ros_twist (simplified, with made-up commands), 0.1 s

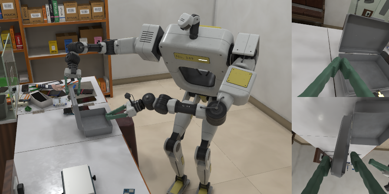R 475 -640 191, 66 47 -58, -69 68 -24, 50. L 563 -328 143, 44 -82 -36, -86 -50 9, 0. Camera 1816 556 988, -80 -41 -43, -46 89 -1

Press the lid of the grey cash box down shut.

right_twist: {linear: {x: -0.121, y: 0.111, z: 0.008}, angular: {x: -0.48, y: -0.34, z: 0.44}}
right_gripper: {position: 0.042}
left_twist: {linear: {x: -0.001, y: -0.001, z: 0.000}, angular: {x: 0.00, y: 0.00, z: 0.00}}
left_gripper: {position: 0.000}
